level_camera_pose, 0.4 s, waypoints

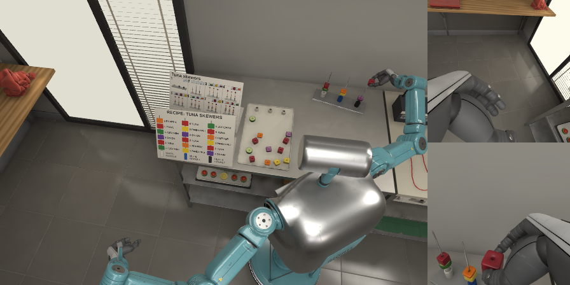R 749 1175 1062, -61 76 23, 36 1 93, 12, tips 15 27 124, 16 64 125, 6 44 63. L -367 1093 257, 41 67 62, 90 -42 -14, 36, tips 15 -21 125, 21 -72 126, 4 -72 125. Base. Camera 1433, -5 85 52, 100 6 0
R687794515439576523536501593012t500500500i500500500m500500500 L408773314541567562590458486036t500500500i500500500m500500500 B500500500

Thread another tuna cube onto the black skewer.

R699795518442577527543500590000t501511497i502489497 Lm501500500
